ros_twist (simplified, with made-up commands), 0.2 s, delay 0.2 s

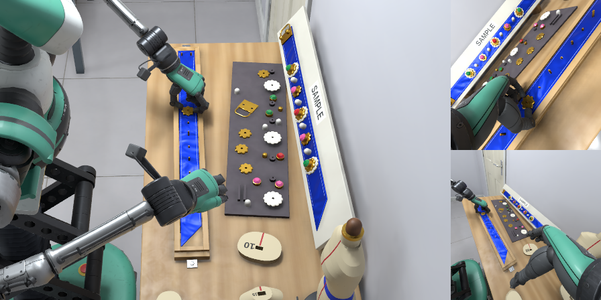R 391 -242 278, -21 37 -91, 80 60 6, 96, tips 15 -12 123, 21 106 124, 4 106 125, -13 107 122, -28 104 102. L 403 291 18, -1 0 -100, -93 38 1, 17, tips 17 -25 107, 17 -67 108, 6 -45 63, -11 -42 57, -22 -42 51. Base. Camera 394 -1116 1305, 6 70 -71, 100 -6 2

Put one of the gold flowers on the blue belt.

right_twist: {linear: {x: 0.000, y: 0.000, z: 0.000}, angular: {x: 0.00, y: 0.00, z: 0.00}}
right_gripper: {position: 0.096}
right_thumb: {thumb_x: 0.000, thumb_y: 0.000, thumb_z: 0.000}
right_index: {index_x: 0.000, index_y: 0.000, index_z: 0.000}
right_middle: {middle_x: 0.000, middle_y: 0.000, middle_z: 0.000}
right_ring: {ring_x: 0.000, ring_y: 0.000, ring_z: 0.000}
right_little: {little_x: 0.000, little_y: 0.000, little_z: 0.000}
left_twist: {linear: {x: 0.000, y: 0.000, z: 0.000}, angular: {x: 0.00, y: 0.00, z: 0.00}}
left_gripper: {position: 0.017}
left_thumb: {thumb_x: 0.000, thumb_y: 0.030, thumb_z: 0.010}
left_index: {index_x: -0.005, index_y: -0.035, index_z: 0.010}
left_middle: {middle_x: 0.000, middle_y: 0.000, middle_z: 0.000}
left_ring: {ring_x: 0.000, ring_y: 0.000, ring_z: 0.000}
left_little: {little_x: 0.000, little_y: 0.000, little_z: 0.000}
cmd_vel: {linear: {x: 0.000, y: 0.000}, angular: {z: 0.00}}
